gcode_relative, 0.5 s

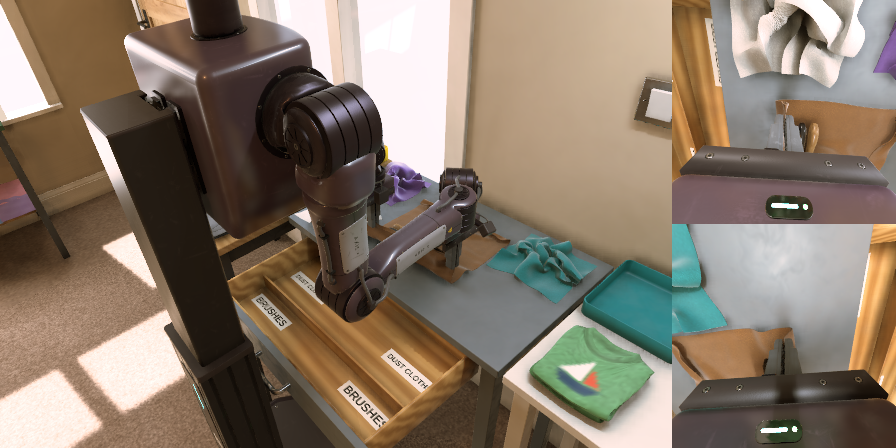R 429 -134 855, -2 0 -100, -100 0 2, 3. L 406 113 855, -3 0 -100, 100 0 -3, 3. Base. Camera -245 -682 1613, 45 67 -59, 78 -61 -10

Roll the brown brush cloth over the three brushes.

T1 G91 G1 X12.0 Y-3.6 Z7.3 A0.1 B3.9 C-0.2 S3.7
T2 G91 G1 X17.6 Y-0.1 Z7.0 A0.4 B3.5 C0.0 S4.6
